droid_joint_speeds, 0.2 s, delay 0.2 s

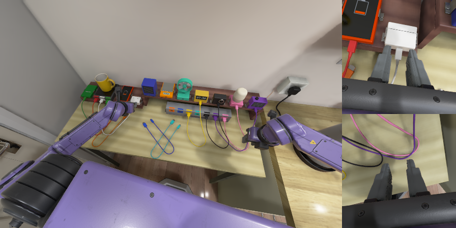R joints 100 75 68 133 47 87 35, 418 -258 128, 21 -1 -98, 0 -100 1, 28. L joints 159 127 2 126 3 66 23, 494 363 75, 71 8 -70, 12 -99 0, 28. Torso joints 827. Base. Head 16 57. Camera 118 20 679, 52 15 -84, 28 -96 0

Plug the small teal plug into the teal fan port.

[-0.12, -0.85, 0.13, -0.17, -0.24, 0.16, 0.85, 0.70, -0.95, 0.26, 1.32, 0.40, 0.80, 0.28, -0.73, 0.70, 0.000, 0.000, 0.000, 0.00, 0.00, 0.00]
